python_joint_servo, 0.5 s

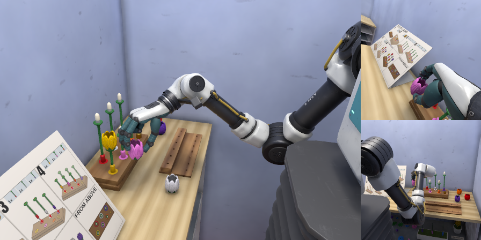R joints 17 13 111 51 -76 -22, 526 -144 168, 22 38 -90, 73 55 40, 40, tips 15 19 124, 24 74 125, 6 75 125, -10 41 61, -21 40 55. Torso joints 418. Base. Camera 292 452 597, 16 -86 -48, -98 -20 3
arm.servo_j([0.291, 0.219, 1.944, 0.887, -1.319, -0.378])
arm.gripper.move(0.040)
arm.move_thumb(0.015, 0.019, 0.124)
arm.move_index(0.024, 0.074, 0.125)
arm.move_middle(0.006, 0.075, 0.125)
arm.move_ring(-0.010, 0.041, 0.061)
arm.move_little(-0.021, 0.040, 0.055)
torso.move(0.418)
base.move(0.000, 0.000, 0.000)

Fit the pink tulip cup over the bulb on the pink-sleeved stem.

arm.servo_j([0.437, 0.310, 1.826, 0.701, -1.215, -0.127])
arm.gripper.move(0.025)
arm.move_thumb(0.015, 0.022, 0.124)
arm.move_index(0.024, 0.073, 0.125)
arm.move_middle(0.006, 0.073, 0.125)
arm.move_ring(-0.010, 0.041, 0.062)
arm.move_little(-0.021, 0.040, 0.056)
